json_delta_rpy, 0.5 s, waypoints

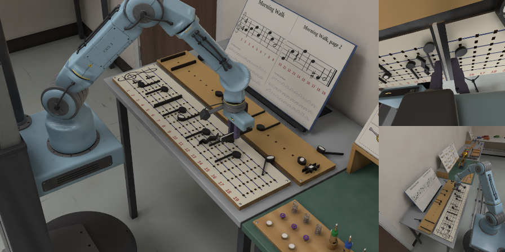R 459 -305 63, 0 0 -100, 0 -100 0, 17. Base. Camera -312 -1283 1038, 42 67 -61, 84 -54 -1

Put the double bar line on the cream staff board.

{"arm": {"position": {"x": -36.9, "y": -137.0, "z": -13.2}, "rotation": {"roll": -0.1, "pitch": 0.0, "yaw": -0.1}, "grip": 0.13}, "base": {"forward": 0.0, "left": 0.2, "turn_left": 0.0}}
